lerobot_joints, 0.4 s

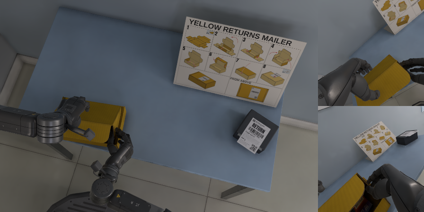R joints 35 42 -73 131 -26 -86 156, 448 -114 893, 74 53 -42, 58 -81 -1, 2, tips 16 37 124, 21 56 126, 3 53 125, -13 55 121, -27 50 110. L joints 84 17 -74 110 52 -103 81, 446 -7 982, -7 2 -100, -100 3 7, 64, tips 15 -7 124, 21 -87 126, 4 -86 125, -12 -87 122, -28 -89 109. Torso joints 274. Base. Camera 189 -330 2082, 31 7 -95, 24 -97 1
{"right_j1.pos": 35.5, "right_j2.pos": 42.4, "right_j3.pos": -72.8, "right_j4.pos": 131.1, "right_j5.pos": -26.4, "right_j6.pos": -85.6, "right_j7.pos": 156.1, "right_grip.pos": 2, "right_thumb_x.pos": 15.7, "right_thumb_y.pos": 37.4, "right_thumb_z.pos": 123.9, "right_index_x.pos": 21.5, "right_index_y.pos": 55.5, "right_index_z.pos": 125.8, "right_middle_x.pos": 3.5, "right_middle_y.pos": 53.1, "right_middle_z.pos": 125.4, "right_ring_x.pos": -12.7, "right_ring_y.pos": 54.7, "right_ring_z.pos": 120.8, "right_little_x.pos": -27.3, "right_little_y.pos": 50.1, "right_little_z.pos": 109.6, "left_j1.pos": 84.0, "left_j2.pos": 16.9, "left_j3.pos": -74.5, "left_j4.pos": 110.1, "left_j5.pos": 51.8, "left_j6.pos": -103.4, "left_j7.pos": 80.8, "left_grip.pos": 67, "left_thumb_x.pos": 14.7, "left_thumb_y.pos": -7.3, "left_thumb_z.pos": 124.4, "left_index_x.pos": 20.7, "left_index_y.pos": -86.9, "left_index_z.pos": 125.7, "left_middle_x.pos": 3.8, "left_middle_y.pos": -86.2, "left_middle_z.pos": 125.2, "left_ring_x.pos": -12.4, "left_ring_y.pos": -86.7, "left_ring_z.pos": 121.8, "left_little_x.pos": -27.9, "left_little_y.pos": -88.9, "left_little_z.pos": 109.2, "t1.pos": 274.2, "forward.pos": 0.0, "left.pos": 0.0, "turn_left.pos": 0.0}

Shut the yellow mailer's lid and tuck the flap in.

{"right_j1.pos": 35.5, "right_j2.pos": 43.0, "right_j3.pos": -72.6, "right_j4.pos": 131.2, "right_j5.pos": -25.9, "right_j6.pos": -84.8, "right_j7.pos": 156.2, "right_grip.pos": 3, "right_thumb_x.pos": 15.7, "right_thumb_y.pos": 36.2, "right_thumb_z.pos": 124.0, "right_index_x.pos": 21.4, "right_index_y.pos": 57.1, "right_index_z.pos": 125.8, "right_middle_x.pos": 3.7, "right_middle_y.pos": 54.5, "right_middle_z.pos": 125.3, "right_ring_x.pos": -12.7, "right_ring_y.pos": 56.2, "right_ring_z.pos": 120.8, "right_little_x.pos": -27.3, "right_little_y.pos": 51.6, "right_little_z.pos": 109.7, "left_j1.pos": 80.3, "left_j2.pos": 17.0, "left_j3.pos": -78.9, "left_j4.pos": 113.7, "left_j5.pos": 43.7, "left_j6.pos": -104.9, "left_j7.pos": 88.5, "left_grip.pos": 67, "left_thumb_x.pos": 14.8, "left_thumb_y.pos": -7.4, "left_thumb_z.pos": 124.5, "left_index_x.pos": 21.4, "left_index_y.pos": -87.4, "left_index_z.pos": 125.1, "left_middle_x.pos": 4.1, "left_middle_y.pos": -85.8, "left_middle_z.pos": 125.1, "left_ring_x.pos": -12.4, "left_ring_y.pos": -86.5, "left_ring_z.pos": 121.7, "left_little_x.pos": -27.3, "left_little_y.pos": -88.1, "left_little_z.pos": 109.3, "t1.pos": 274.2, "forward.pos": 0.0, "left.pos": 0.0, "turn_left.pos": 0.0}
